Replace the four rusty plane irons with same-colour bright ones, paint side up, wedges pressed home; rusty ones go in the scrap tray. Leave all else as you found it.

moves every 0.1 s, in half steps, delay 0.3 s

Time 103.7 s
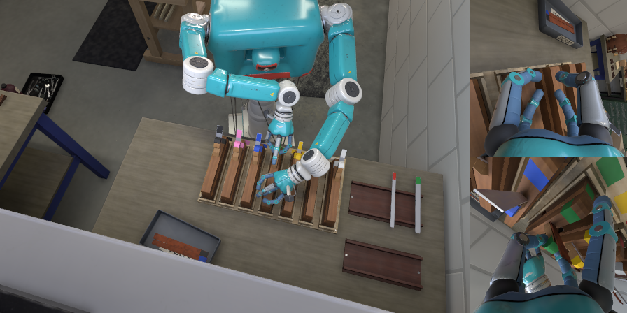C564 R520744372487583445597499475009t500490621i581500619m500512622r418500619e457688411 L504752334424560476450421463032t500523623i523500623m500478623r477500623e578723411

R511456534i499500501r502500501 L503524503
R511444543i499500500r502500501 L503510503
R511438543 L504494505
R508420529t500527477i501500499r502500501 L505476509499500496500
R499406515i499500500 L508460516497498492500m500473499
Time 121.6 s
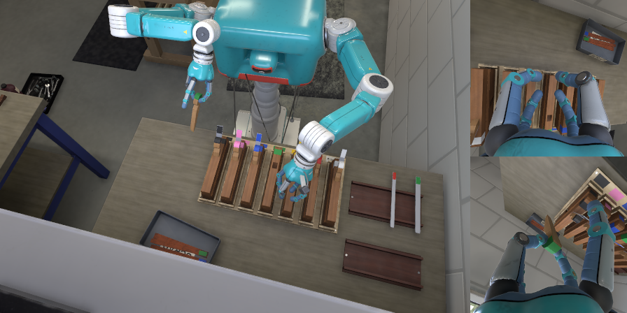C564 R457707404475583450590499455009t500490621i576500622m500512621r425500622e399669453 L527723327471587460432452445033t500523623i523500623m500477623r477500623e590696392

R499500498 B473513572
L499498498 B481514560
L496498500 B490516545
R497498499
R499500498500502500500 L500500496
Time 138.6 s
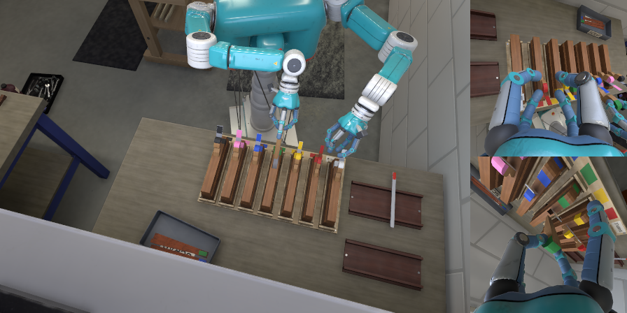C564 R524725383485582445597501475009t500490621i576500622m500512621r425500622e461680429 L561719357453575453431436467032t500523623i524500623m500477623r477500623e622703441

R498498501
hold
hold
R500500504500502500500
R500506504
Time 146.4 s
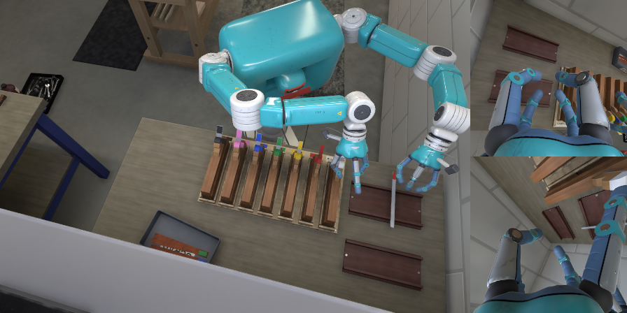C564 R569716335501583444600499501030t500478623i596500609m500522623r409500613e496678370 L611719326468575442442436449032t500523623i524500623m500477623r477500623e647703423

R481518552500510500500t500502500i500500499m500498500r495500495 L448516498503512509500
R476528568500514500500t500506498i499500500m500490496r497500497 L424526492505516513500
R472536585501518502500t500499501i501500499m500503501r497500497 L410532488506520515500
R470540592501520502500i500500501 L403534491506522517500
R473548582501520502500r497500497e512504504 L401534492507522519500
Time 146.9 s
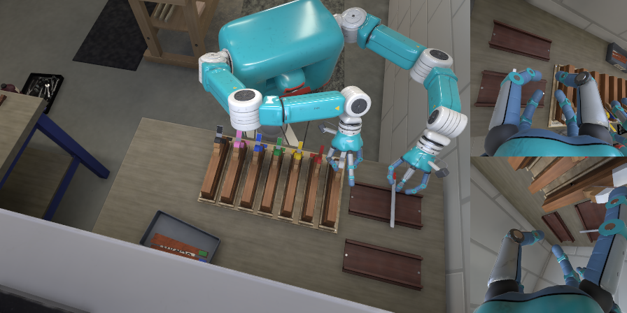C564 R566720343499583444600499496022t500481622i595500609m500517622r407500611e494677370 L603722326461574446442434451032t500523623i524500623m500477623r477500623e645704421

R477554566500520500500i501500500r497500497e518500508 L398536491507520519500
R485544542500516500500e517492513 L400536490506520517500
R494530524500510500500r495500495e514494510 L402534489506522517500
R497514510 L400534490507522519500
R497502503 L401534492504520518500
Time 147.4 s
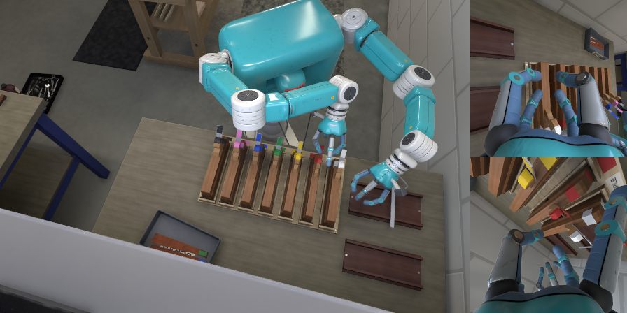C564 R559734364488583445597500478025t500481623i596500609m500519623r408500612e497677371 L574733323438569462445428459032t500523623i524500623m500477623r477500623e628714410

R498498501r497500497 L409532502502514512500
Rr497500497 L419526513503510508500
L442518517
L464512513
L484504508
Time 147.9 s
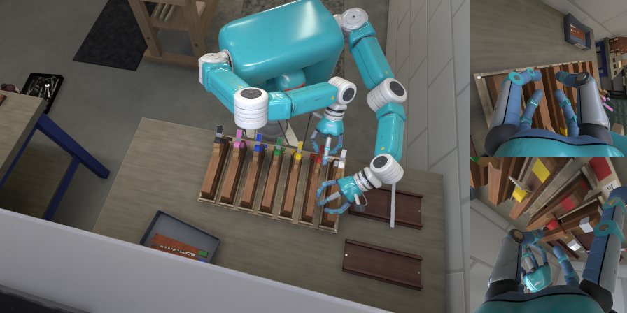C564 R558736365487583446597500476026t500481623i595500609m500520623r407500612e498677371 L548743322424561477449422464032t500523623i524500623m500477623r477500623e609719404

hold
hold
hold
hold
R497506499500502500500 L496506501
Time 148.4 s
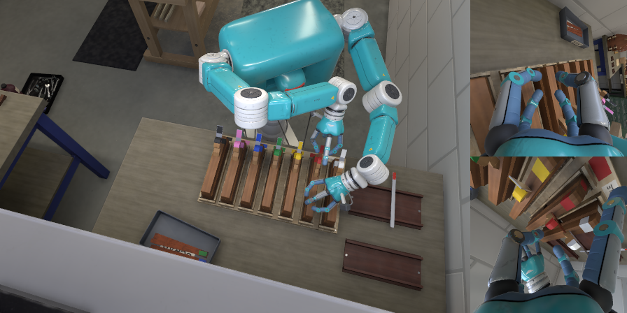C564 R558736365487583446597500476026t500481623i595500609m500520623r407500612e498677371 L543744324424561477449422464032t500523623i524500623m500477623r477500623e608721404

R494516496 L491516499
R493526492 L489526498500502500500
R492530490498500501500 L490530497
R493532488 L493530498
R493532488 L496524501
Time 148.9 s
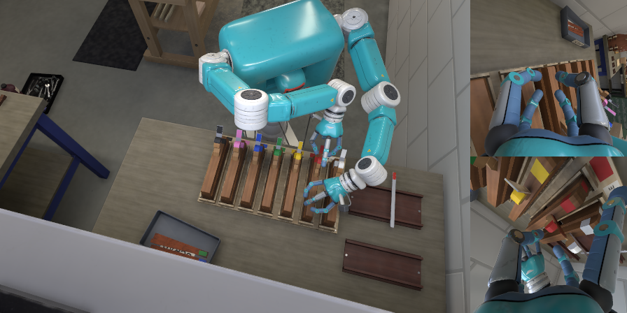C564 R557739363486583446597500475026t500481623i595500609m500520623r407500612e497679370 L542748323424561477449422464032t500523623i524500623m500477623r477500623e606722404

R496524489 L497520503
R497518491 L498520501m500495502
R498510494 L496518500m500491503
L496514500m500487505
Lm500484505
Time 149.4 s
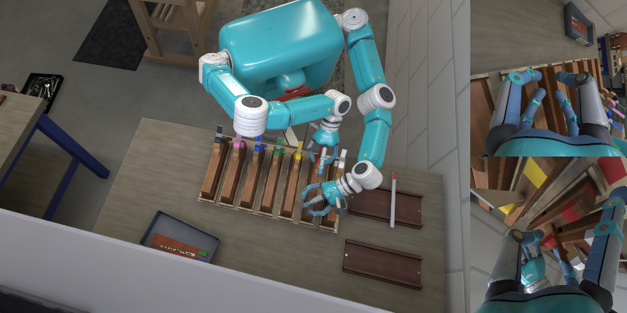C564 R556747360486583445597500475026t500481623i595500609m500520623r407500612e497683368 L542753323424561478448422464024t500523623i524500623m500485620r477500623e605724404

Lm500481506
Rt500503500i501500499m500497500 Lm500479506
Rt500504500m500496500 L496514500m500477506
Rt500504500m500496500 L496518500m500475506
Rt500504500m500496500 Lm500474506
Rt500504500m500496500 Lm500472506
Rt500504500m500496500 Lm500470505
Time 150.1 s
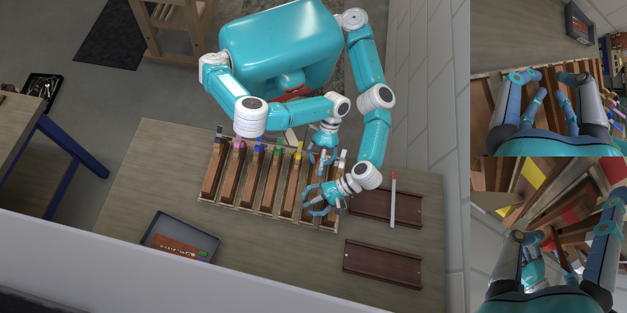C564 R556748360486583445597500475022t500483623i595500610m500518623r407500612e497684368 L542753323424561478448422464023t500523623i524500623m500486620r477500623e604724404

Rt500504500m500495500 Lm500469505
Rt500504500m500495500 Lm500468505
Rt500499500m500495500 Lm500467504
Rt500506497m500491495r497500497 Lm500466504
R500498500t500520487i499500501m500473480r499500499 Lm500465504
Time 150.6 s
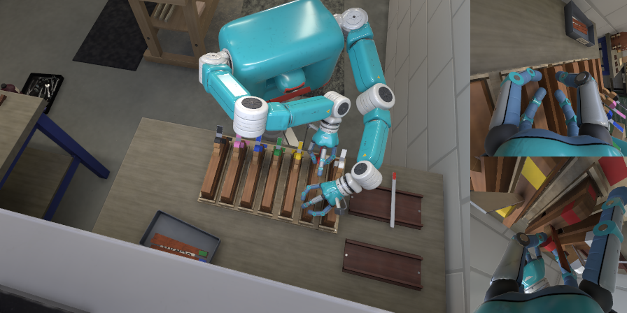C564 R556748360486583445597500475010t500488623i595500610m500512623r407500612e497684368 L541753323424561478448422464026t500523623i524500623m500484621r477500623e604724404

R501492504t500531475i496500503m500462461r501500501 Lm500464504
R501486508t500532471i494500505m500460455r503500503 Lm500463503
R506480515i494500505r504500503 Lm500463503
R504478516t500531473i495500504r505500503 L501522502m500462503
R504478516t500530473i495500503r504500503 L501516502m500462502
R504476518m500459455r505500503 L501508502m500461502
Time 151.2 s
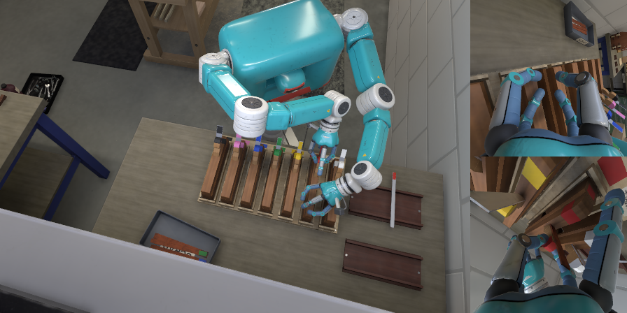C564 R556746361486583445597500475005t500491622i591500613m500510622r410500614e497683368 L541752323424561478448422464028t500523623i524500623m500482622r477500623e604724404

R508466527i498500501r505500503 L501492504
R509454537i495500503r503500502 L504478505
R512442545i494500503r503500502e513458529 L505470509497498499500
R510432543e511438543 L506462515495496493500m500481500
R507416531i496500502r501500500e497436539 L511452530493492486500m500493500
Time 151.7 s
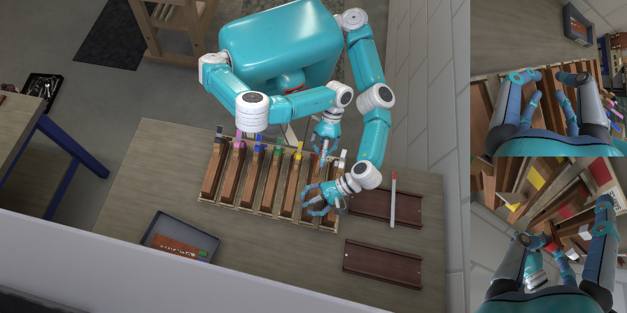C564 R558739367486583445597500475005t500491622i585500617m500510622r417500619e499678371 L541750323424561478448422464043t500523623i524500623m500467625r477500623e604722404

R497404514t500530474i496500502e483436536 L512440545489490481500m500515500
R469408509e459436528 L515438558485488476500m500527499
R443424513i497500501r503500501e439446514 L519440570483488472500m500526498
R417452518e422450508 L521448580483486470500m500518498
R403476521r504500502e411454507 L524458587485486471500m500509498e558444530
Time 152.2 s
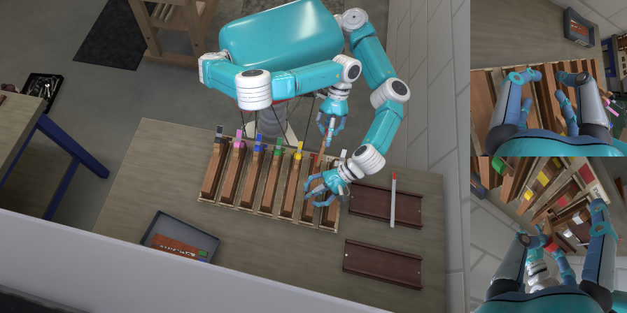C564 R559721374486583445597500475005t500491622i578500621m500510622r419500620e499665380 L543740329432567471443426466061t500523623i524500623m500449626r477500623e616718406

R397486521r504500502e408468504 L527470597486488473500
R397488521502502499500e408482500 L528482600486488473500
R405488520 L528492600488488474500m500501500
R417488518 L528498598489490476500
R439492514 L524516587489490476500
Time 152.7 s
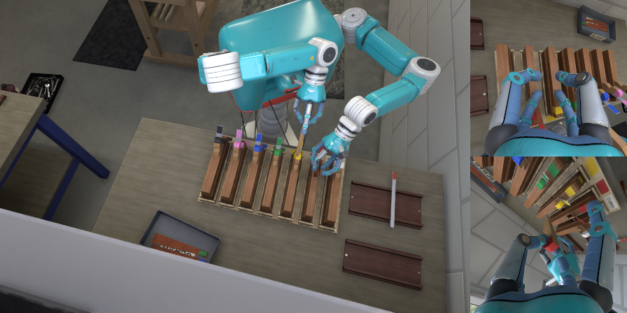C564 R538709379486582445597500475005t500491622i575500622m500510622r423500621e478652383 L551728350455575452429437468034t500523623i524500623m500476623r477500623e634703414

R463494509 L518530566489490476500
R482496504 L509532537491492482500
L502526512495496491500
L499516503499498496500
hold
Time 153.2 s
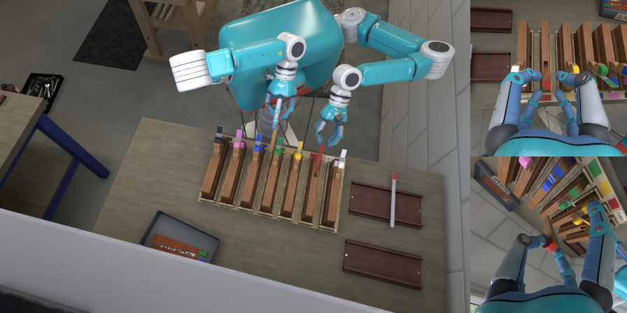C564 R518707382486583445597499475005t500491622i575500622m500510622r425500622e460651383 L559731372479576439419451467033t500523623i524500623m500476623r477500623e641694420

hold
hold
R500498500 L496508501502500499500t500495500i496500500m500505500r503500500
L493518498t500494500i495500500r504500500
L491528488502500499500t500494500i495500500m500506500
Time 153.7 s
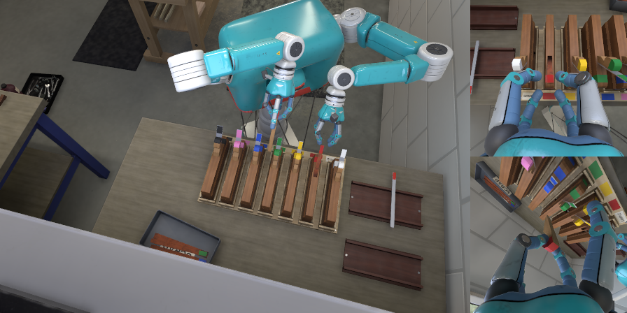C564 R518707382486583446597500474005t500491622i575500622m500510622r425500622e460651383 L559735374483575437418454466033t500523623i524500623m500477623r477500623e640695419

L493532481503500501500t500494500i495500500m500506500r504500501
L493528481t500494500i495500500m500506500r504500501
L494520485t500494500i495500500m500506500r505500500
L497508492t500494500i494500500m500506500r506500500
Li494500500m500506500r506500500
